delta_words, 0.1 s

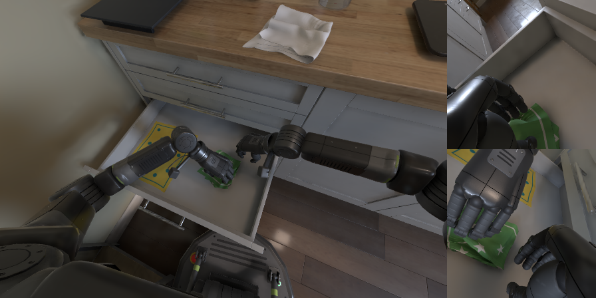R 52 583 267, 0 100 0, -82 0 57, 26, tips 15 26 124, 21 67 125, 4 67 125, -12 68 121, -28 70 109. L -63 618 202, 0 100 0, -90 0 43, 35, tips 15 -22 124, 21 -71 125, 4 -72 125, -13 -72 122, -27 -74 109. Base. Head 14 46. Camera 1154, -6 88 46, 100 7 0

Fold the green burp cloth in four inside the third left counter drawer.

R right 0 open 1t500500500i500500499m500500500r499499501l500500500 L right 16 down 19 near 3 cw 2 open 1t500500500i500500500m500500500r500500500l500500500 B500500500
